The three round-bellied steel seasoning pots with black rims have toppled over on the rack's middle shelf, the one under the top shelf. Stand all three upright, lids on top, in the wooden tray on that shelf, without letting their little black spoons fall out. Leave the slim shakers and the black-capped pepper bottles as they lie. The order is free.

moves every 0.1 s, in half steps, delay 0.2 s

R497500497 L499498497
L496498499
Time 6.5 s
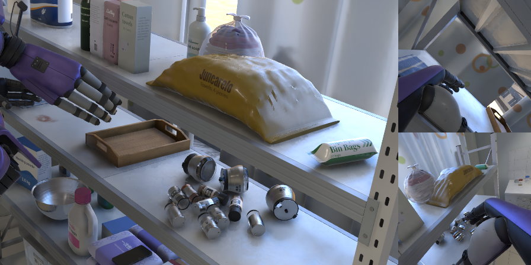C522 R433634639536566566585504448168t526482716i537682718m507683719r478684713l451681680e379585488 L330706806593509464464505407168t526518716i537318718m507317719r478316713l451319680e199784722

Ri501500500m501500500r500482502l500496502 L496498499
Ri503500500m502500500r501428488l503461511
Ri504500500m503500500r503398448l510407492
Rm503500500r504417408l513396443
Rr503465422l508437421
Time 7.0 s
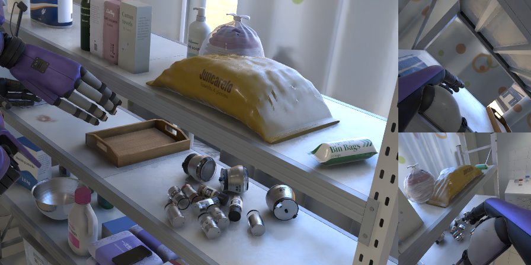C522 R433634639536566566585505448168t526482716i538682718m508683719r478652714l452667686e379585487 L330706806593509464464505407168t526519716i537318718m507317719r478316713l451319680e199784722

Rr501495461l502485441
Rl500502479
Rt500501500i501498501m500499500r501500497l501502491
R502498494503502503500t500509502i501488501m500491500e534478523
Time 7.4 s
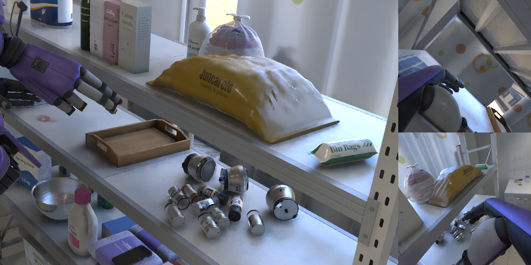C522 R433634639536566566585505448168t526481716i541682718m511683719r482570618l462566613e379585488 L330706806593509464464505407168t526519716i537318718m507317719r478316713l451319680e199784722

R508500486509506510500t500514502i500486501m500488500r500500499e568486519
R517502479514510518500t500514501i500489500m500488500e598496513
R526504471518514526500t500508500i500490499m500488500e596506506
R527504469519514529500i500489500m500488500e575514500
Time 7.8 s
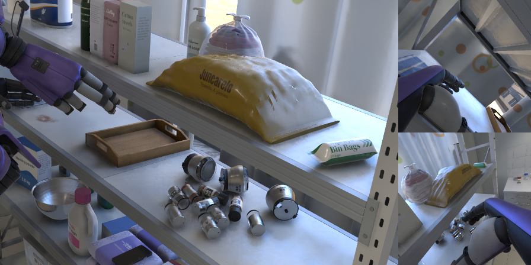C522 R434634638536565567584509446158t526489718i542670720m511675719r483570616l463568605e384586487 L329706807593509464464505407168t526519716i537318718m507317719r478316713l451319680e199784722

R521504472519516529500i500489500m500488500e558514499
R519504473518518526500t500503498i500495500m500488500
R520506475518518526500t500510500i500496500m500495500
R521506478518518526500t500512500i500496500m500496500
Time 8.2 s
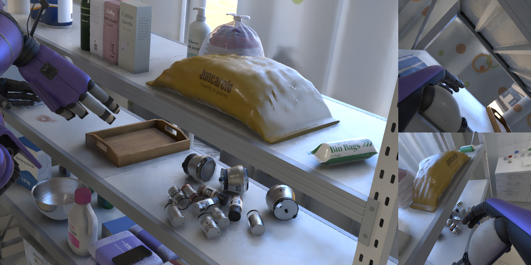C522 R439635633529562573574534442134t526498718i541657720m511659719r483570616l463568605e399594481 L330706806593509464464505407168t526519716i537318718m507317719r478316713l451319680e199784722

R519506477518518526500t499500500i500499500m500499500
R517506479518518526500t500505500i500495500m500494499r500500498l500501498
R513508482518518526500t500503500i500499500m500499500r500501500l500501500
R515508482517520523500t500504500r500500501
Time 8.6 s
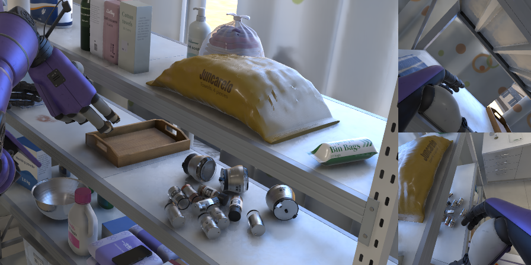C522 R444636629526557578557556440118t526508718i541652720m511652719r483570616l463568605e408603477 L330706806593509464463505407168t526519716i537318718m507317719r478316713l451319680e199784722

R515510484517520523500i500501500m500501501r500500501
R513510483518518526500t500509500i500496500m500496500r500500497l501500497
R513510483518518526500t500503500i500501500m500501500r500499500l501500500
R513510483516518525500t500505500i500498500m500499500r500500499l501500499
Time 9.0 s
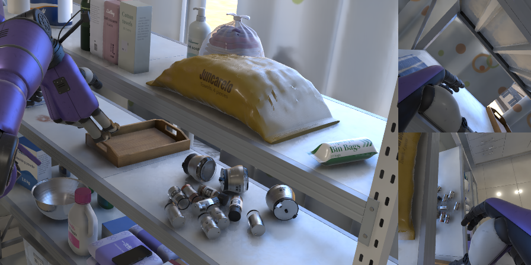C522 R447638626526550583536574444115t526510718i541650720m511651719r483570616l462569605e414612473 L330706806593509464463505407168t526519716i537318718m507317719r478316713l451319680e199784722

R513510483517518523500t500497500i500503500m500503500r500500502l500500501
R510510485517520523500
R513514483516520525500i500502500
R513514482516520525500
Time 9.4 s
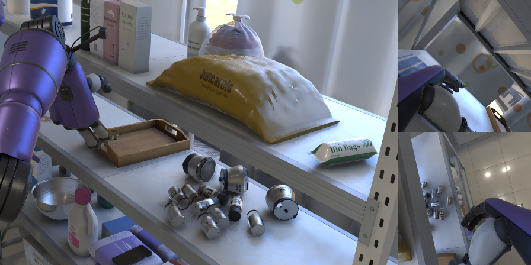C522 R451640623528543586512587452108t526515718i541649720m511650719r483570614l463569603e421624469 L330706806593509464463505407168t526519716i537318718m507317719r478316713l451319680e199783722

R513514482519520524500e525536497
R512514481518520522500e519534496
R510514478514520520500e520530499
R512512479513518518500e530534505
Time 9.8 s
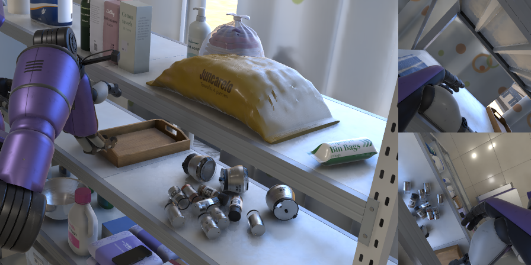C522 R454643621533536587488593466112t526513718i541651720m511651719r483570616l462569604e427638466 L330706806593509464463505407168t526519716i537318718m507317719r478316713l451319680e199783722

R513512482511518515500e520526503
R512514479510516514500e500514496
R511514476511516515500
R512514473515520516500
